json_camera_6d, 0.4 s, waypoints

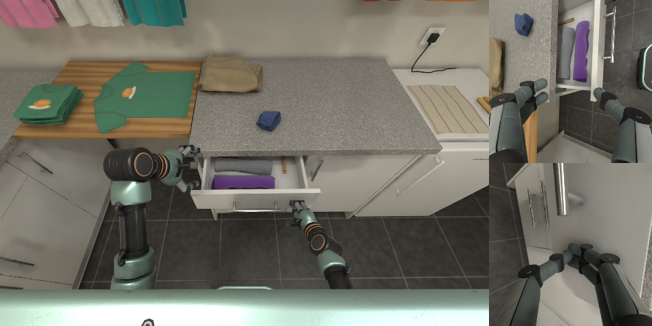R 195 168 857, -18 -34 92, 0 -94 -34, 0, tips 0 -6 144, 12 5 146, -12 1 145. L -148 18 657, 34 6 94, 0 100 -6, 70, tips 0 44 146, 12 -42 147, -12 -42 146. Base. Head 0 56. Camera 829, 0 -56 -83
{"right": {"position": [0.195, 0.168, 0.857], "rotation": [-0.984, 0.062, -0.168, 0.000, -0.940, -0.342], "gripper": 0.000, "thumb": [0.000, -0.006, 0.144], "index": [0.012, 0.005, 0.146], "middle": [-0.012, 0.001, 0.145]}, "left": {"position": [-0.148, 0.018, 0.657], "rotation": [0.939, -0.020, -0.342, -0.002, 0.998, -0.063], "gripper": 0.070, "thumb": [0.000, 0.044, 0.146], "index": [0.012, -0.042, 0.147], "middle": [-0.012, -0.042, 0.146]}, "base": [0.000, 0.000, 0.000], "head": [0.000, 0.980]}

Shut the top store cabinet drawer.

{"right": {"position": [0.195, 0.153, 0.867], "rotation": [-0.984, 0.065, -0.166, -0.001, -0.935, -0.355], "gripper": 0.000, "thumb": [0.000, -0.007, 0.144], "index": [0.012, 0.004, 0.146], "middle": [-0.012, 0.004, 0.146]}, "left": {"position": [-0.148, 0.018, 0.658], "rotation": [0.939, -0.020, -0.342, -0.002, 0.998, -0.063], "gripper": 0.070, "thumb": [0.000, 0.045, 0.146], "index": [0.012, -0.044, 0.146], "middle": [-0.012, -0.043, 0.146]}, "base": [0.000, 0.000, 0.000], "head": [0.000, 0.979]}
